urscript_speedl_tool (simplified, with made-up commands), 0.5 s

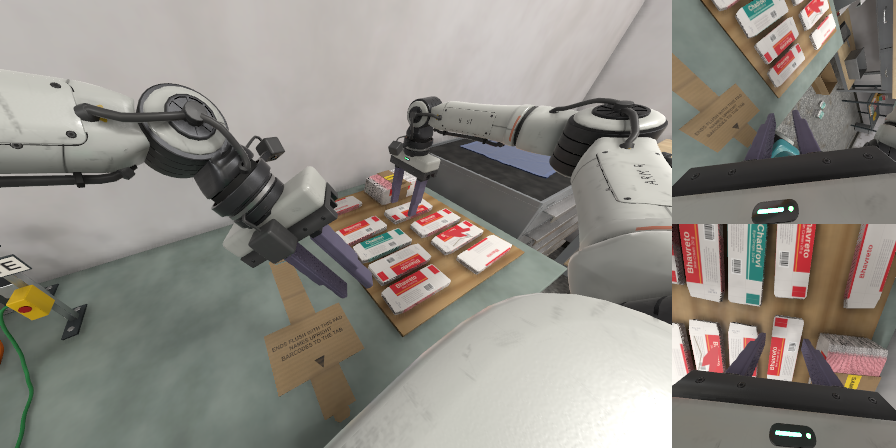R 204 390 562, 0 100 0, -47 0 88, 68. L 23 270 195, 61 79 -2, 79 -61 -1, 32. Base. Camera 1313, 0 64 77, 100 0 0

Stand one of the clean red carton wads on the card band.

right: speedl(in_tool([0.000, 0.000, 0.000, 0.00, 0.00, 0.00]), a=5)
right: rq_move(120)
left: speedl(in_tool([0.143, -0.006, 0.021, -0.19, 0.46, -0.53]), a=5)
left: rq_move(191)
set_base([0.000, 0.000, 0.000])
